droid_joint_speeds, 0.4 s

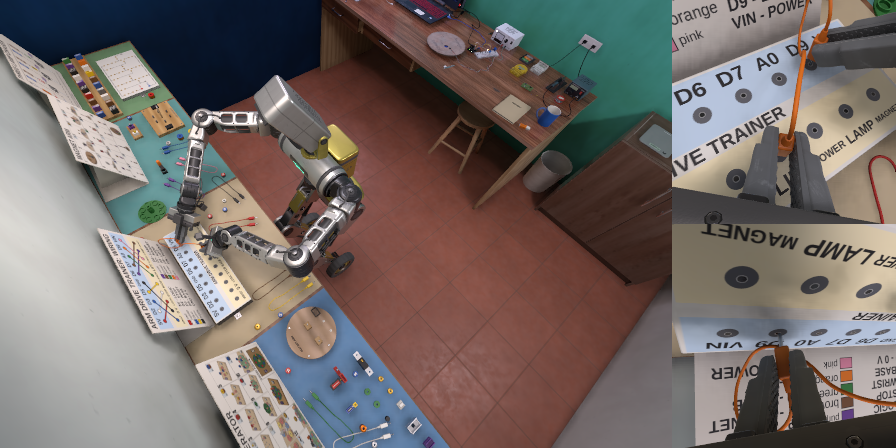R joints 91 40 -106 91 -119 31 -141, 614 -121 78, 64 38 -67, -51 86 0, 11. L joints 93 22 -108 92 -121 37 48, 558 -33 75, 52 -46 -72, -67 -75 0, 11. Torso joints 306. Base. Camera 517 623 1245, -34 -32 -88, -78 62 8

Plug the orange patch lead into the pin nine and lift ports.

[-0.03, 0.00, 0.00, -0.01, -0.04, -0.02, 0.02, 1.00, -0.03, 0.00, 0.00, 0.00, -0.05, -0.01, 0.02, 1.00, 0.000, 0.000, 0.000, 0.000]
